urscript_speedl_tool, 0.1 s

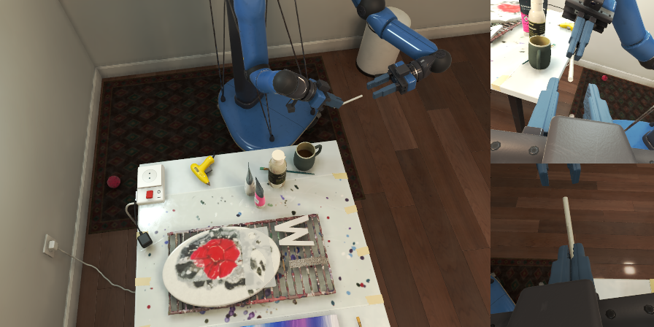R 261 985 803, 81 58 10, 24 -17 -95, 5. L 382 968 838, -92 25 -29, -30 0 95, 33. Camera 1886, -4 86 50, 100 5 0

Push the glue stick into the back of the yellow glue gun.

speedl(in_tool([0.004, 0.004, -0.002, 0.05, 0.07, 0.00]), a=5) # right
rq_move(255) # right
speedl(in_tool([0.005, 0.000, 0.043, 0.00, 0.00, 0.00]), a=5) # left
rq_move(165) # left
